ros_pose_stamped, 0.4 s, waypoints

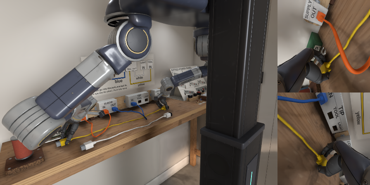R 455 -309 898, 0 -47 -88, 100 -1 1, 35, tips 15 22 124, 23 74 125, 6 71 125, -10 40 66, -21 39 60. L 455 351 898, 1 47 -88, -100 0 -1, 34, tips 15 -23 124, 23 -72 125, 6 -72 125, -10 -40 66, -21 -39 59. Base. Camera -293 467 1250, 78 -58 -21, -61 -79 -6
right_pose: {position: {x: 0.4551, y: -0.3093, z: 0.8980}, orientation: {x: 0.688, y: 0.684, z: -0.170, w: 0.173}}
right_gripper: {position: 0.0351}
right_thumb: {thumb_x: 0.0150, thumb_y: 0.0224, thumb_z: 0.1244}
right_index: {index_x: 0.0229, index_y: 0.0739, index_z: 0.1251}
right_middle: {middle_x: 0.0060, middle_y: 0.0712, middle_z: 0.1253}
right_ring: {ring_x: -0.0099, ring_y: 0.0399, ring_z: 0.0660}
right_little: {little_x: -0.0214, little_y: 0.0390, little_z: 0.0597}
left_pose: {position: {x: 0.4550, y: 0.3509, z: 0.8982}, orientation: {x: -0.686, y: 0.686, z: 0.169, w: 0.173}}
left_gripper: {position: 0.0337}
left_thumb: {thumb_x: 0.0151, thumb_y: -0.0234, thumb_z: 0.1245}
left_index: {index_x: 0.0233, index_y: -0.0720, index_z: 0.1251}
left_middle: {middle_x: 0.0064, middle_y: -0.0722, middle_z: 0.1248}
left_ring: {ring_x: -0.0096, ring_y: -0.0401, ring_z: 0.0658}
left_little: {little_x: -0.0214, little_y: -0.0390, little_z: 0.0592}
base: {forward: 0.0000, left: 0.0000, turn_left: 0.000}

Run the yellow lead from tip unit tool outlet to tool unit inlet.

right_pose: {position: {x: 0.4544, y: -0.3096, z: 0.8962}, orientation: {x: 0.688, y: 0.684, z: -0.171, w: 0.171}}
right_gripper: {position: 0.0241}
right_thumb: {thumb_x: 0.0151, thumb_y: 0.0261, thumb_z: 0.1245}
right_index: {index_x: 0.0234, index_y: 0.0684, index_z: 0.1253}
right_middle: {middle_x: 0.0060, middle_y: 0.0658, middle_z: 0.1250}
right_ring: {ring_x: -0.0100, ring_y: 0.0406, ring_z: 0.0653}
right_little: {little_x: -0.0210, little_y: 0.0390, little_z: 0.0593}
left_pose: {position: {x: 0.4552, y: 0.3509, z: 0.8968}, orientation: {x: -0.686, y: 0.686, z: 0.171, w: 0.171}}
left_gripper: {position: 0.0233}
left_thumb: {thumb_x: 0.0151, thumb_y: -0.0271, thumb_z: 0.1246}
left_index: {index_x: 0.0241, index_y: -0.0667, index_z: 0.1252}
left_middle: {middle_x: 0.0063, middle_y: -0.0683, middle_z: 0.1249}
left_ring: {ring_x: -0.0097, ring_y: -0.0401, ring_z: 0.0658}
left_little: {little_x: -0.0207, little_y: -0.0390, little_z: 0.0592}
base: {forward: 0.0001, left: -0.0001, turn_left: 0.000}
